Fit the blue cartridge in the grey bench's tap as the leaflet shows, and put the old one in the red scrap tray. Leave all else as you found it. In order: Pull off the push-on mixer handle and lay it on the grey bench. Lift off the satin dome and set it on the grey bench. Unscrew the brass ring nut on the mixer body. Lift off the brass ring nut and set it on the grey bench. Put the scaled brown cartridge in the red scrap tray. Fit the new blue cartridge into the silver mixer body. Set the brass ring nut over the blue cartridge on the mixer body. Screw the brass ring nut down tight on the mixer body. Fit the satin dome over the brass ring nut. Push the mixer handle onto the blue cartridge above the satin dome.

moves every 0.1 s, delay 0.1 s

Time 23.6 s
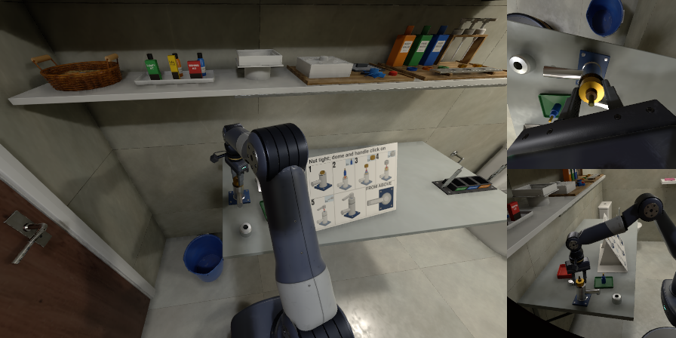C540 R482639394500600501433500574041e510549320 E488540

R500496500499441501500
R500496500500441501500
R500496500500441501500
R500496500500441501500
R500496500500441501500
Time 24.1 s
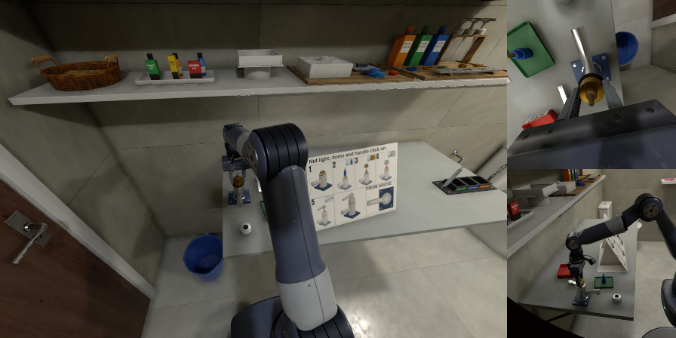C540 R482639394500600500407500462041e510549320 E488540

R500496500500441501500
R500496500499441501500
R500496500499440501500
R500496499499441502500
R500496499499441502500
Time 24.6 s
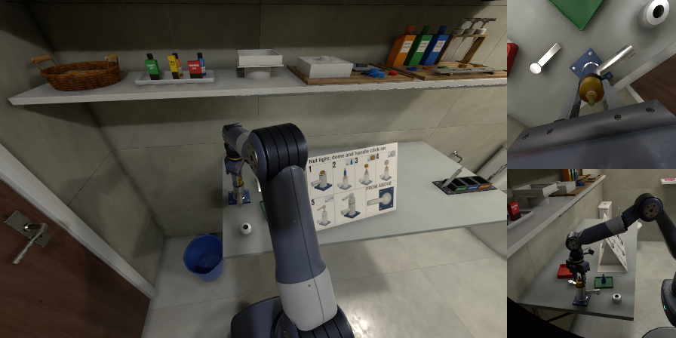C540 R483639394501600501483501401041e510549320 E488540

R500496499499441501500
R500496499499441501500
R500496499499442500500
R500496499499445500500
R500496499499465500500
